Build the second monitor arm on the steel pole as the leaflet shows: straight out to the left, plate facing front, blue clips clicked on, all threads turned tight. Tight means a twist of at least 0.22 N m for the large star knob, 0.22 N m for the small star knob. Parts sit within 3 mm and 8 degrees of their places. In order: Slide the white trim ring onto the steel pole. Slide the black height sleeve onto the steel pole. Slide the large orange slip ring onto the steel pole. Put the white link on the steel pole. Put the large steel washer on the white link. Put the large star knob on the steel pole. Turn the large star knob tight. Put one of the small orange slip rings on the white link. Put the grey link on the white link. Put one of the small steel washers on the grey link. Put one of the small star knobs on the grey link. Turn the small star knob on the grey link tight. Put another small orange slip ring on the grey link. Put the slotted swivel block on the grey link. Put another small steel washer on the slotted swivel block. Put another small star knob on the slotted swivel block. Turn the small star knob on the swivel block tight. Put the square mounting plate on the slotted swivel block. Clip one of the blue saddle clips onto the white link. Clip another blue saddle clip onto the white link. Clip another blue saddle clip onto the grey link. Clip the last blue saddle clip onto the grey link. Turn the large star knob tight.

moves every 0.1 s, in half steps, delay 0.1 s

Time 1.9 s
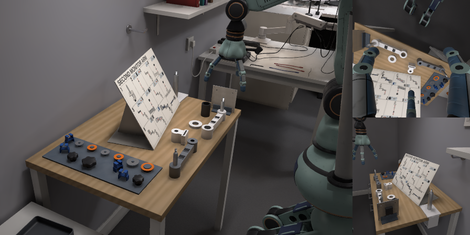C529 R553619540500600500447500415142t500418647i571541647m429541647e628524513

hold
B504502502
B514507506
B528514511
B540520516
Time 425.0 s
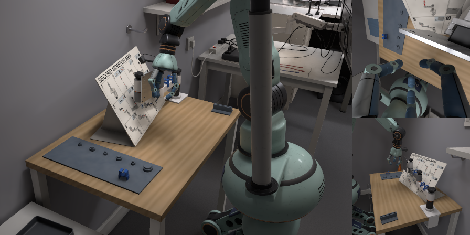C529 R489638534487590458561540568042t500471646i525515646m475515647e546528513

R458534404488484513500
R459540406490484514500
R457544406489484516500
R459548408489486516500
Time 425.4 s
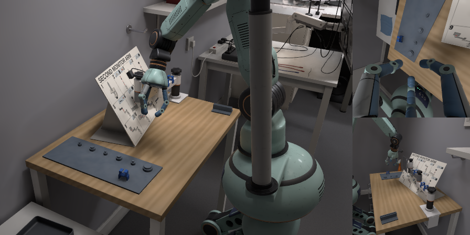C529 R481644515485586451550549571042t500471646i525515646m475515647e542529513

R458552410489486516500
R459556413489486516500
R459558415489486516500
R461558420489488516500
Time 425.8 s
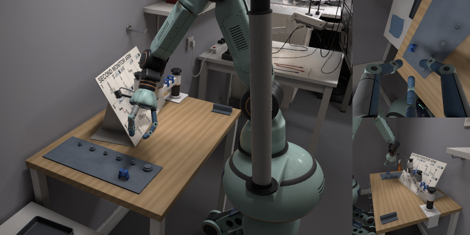C529 R472655495483580442536560572042t500471646i525515646m475515647e530535514

R465556427492488514500
R473548444494492513500
R482540463495496509500
R491532483
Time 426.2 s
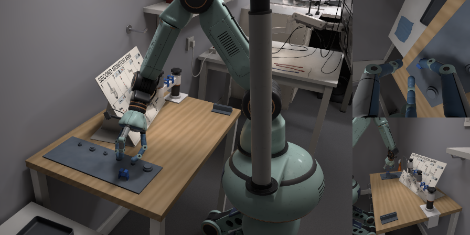C529 R465666480481575436524567571042t500471646i525515646m475515647e517543513

R497522495
R500510500
R500504500
hold
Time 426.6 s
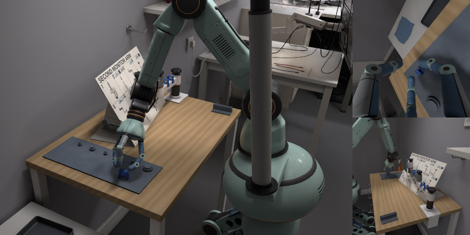C529 R464671477480573435522568570042t500471646i525515646m475515647e512547513

hold
hold
R500510500500498500500
R500520500
R498522499499498502500
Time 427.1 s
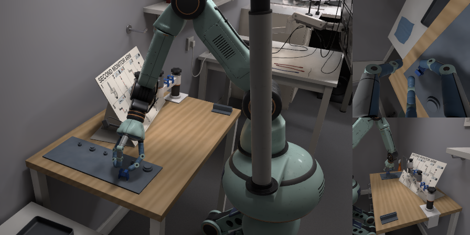C529 R464672477480573435521568570042t500471646i525515646m475515647e511547513

R500518500
R500514500
R500512500
hold
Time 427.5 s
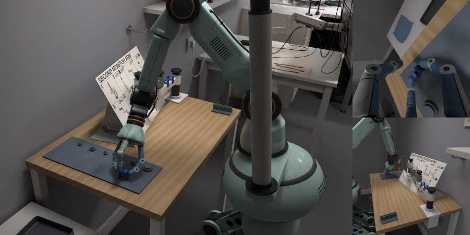C529 R464676477480573435520568570042t500471646i525515646m475515647e508550514

hold
hold
Rt500504500i496498500m504497500
hold
Rt500504500i496498500m505497500
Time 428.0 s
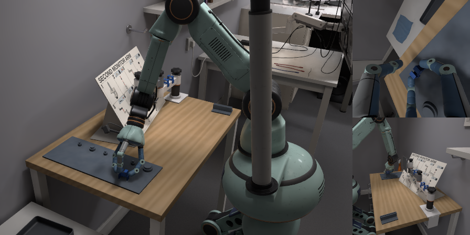C529 R464677477480573435520568570040t500472646i524514646m476514647e508551514

Rt500504500i496498500m504498500
Rt500502500i498498500m503498499
Rt500504498i494496497m507496496
Rt500505497i491495495m510495495
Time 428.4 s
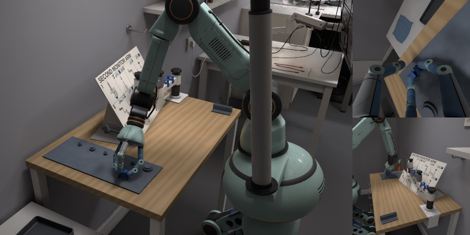C529 R464677477480573435520568570031t500477646i521512647m480511647e508551514

Rt500505498i491496496m509496496
hold
Rt500501500
hold
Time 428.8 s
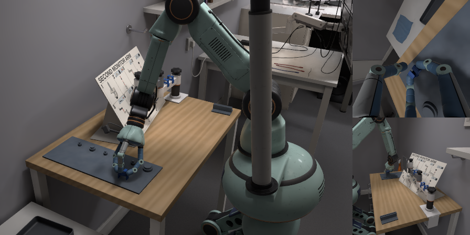C529 R464677477480573435520568570024t500482644i520509645m481508645e508551514

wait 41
R501482504t500504498i487495494m513496494
R501460511t500507497i483493492m517493492
R504444528t500507497
R506434550t500503499
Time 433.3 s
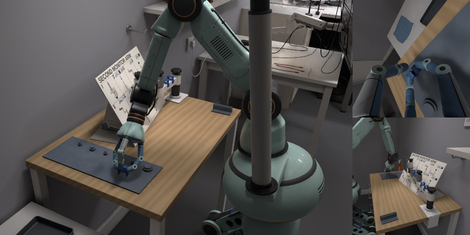C529 R464671479480573435520568570018t500487642i519505644m482505644e514546514

R508426565t500498501i488499495m513499495
R508422571t500494502i492502498m508502498
R510422570500502500500i493502498
R510422572i492501498
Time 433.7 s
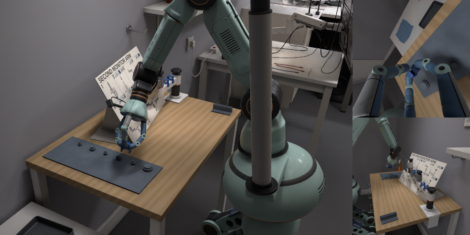C529 R465657491480573435520568570020t500486642i519505644m481504644e523539516

R510422572501502502500t500502499i488498495m512498495
R509422574501504504500t500506498i484495493m516496493
R510422572501506504500t500507497i483494492m517495492
R512424572503506505500t500504498
